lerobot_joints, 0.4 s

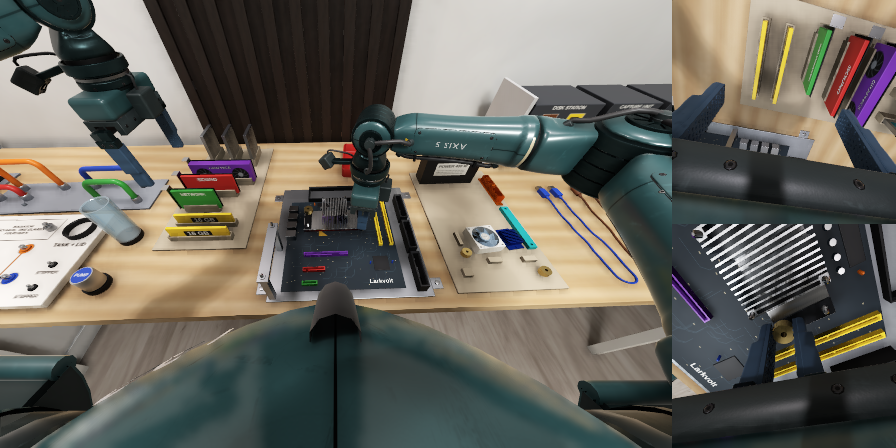R joints 89 25 -93 99 -91 87 -4, 439 -61 45, 0 -1 -100, 98 -21 0, 18. L joints 108 59 -92 96 101 -102 -50, 460 318 191, 0 0 -100, 100 3 0, 110. Torso joints 283. Base. Head 0 50. Camera 106 0 426, 64 0 -77, 0 -100 0
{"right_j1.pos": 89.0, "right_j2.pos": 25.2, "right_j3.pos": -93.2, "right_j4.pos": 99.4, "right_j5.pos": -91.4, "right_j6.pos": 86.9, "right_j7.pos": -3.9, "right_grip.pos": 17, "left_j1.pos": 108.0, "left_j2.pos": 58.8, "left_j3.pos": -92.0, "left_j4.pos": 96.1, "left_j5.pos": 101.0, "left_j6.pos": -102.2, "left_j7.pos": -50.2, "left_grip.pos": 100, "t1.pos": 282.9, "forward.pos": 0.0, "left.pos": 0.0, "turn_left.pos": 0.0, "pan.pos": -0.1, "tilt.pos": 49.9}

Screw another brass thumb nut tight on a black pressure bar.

{"right_j1.pos": 89.1, "right_j2.pos": 25.1, "right_j3.pos": -92.8, "right_j4.pos": 99.3, "right_j5.pos": -91.4, "right_j6.pos": 87.1, "right_j7.pos": 45.9, "right_grip.pos": 11, "left_j1.pos": 108.1, "left_j2.pos": 58.7, "left_j3.pos": -91.9, "left_j4.pos": 95.9, "left_j5.pos": 101.1, "left_j6.pos": -102.5, "left_j7.pos": -50.3, "left_grip.pos": 100, "t1.pos": 281.2, "forward.pos": 0.0, "left.pos": 0.0, "turn_left.pos": 0.0, "pan.pos": -0.1, "tilt.pos": 49.9}
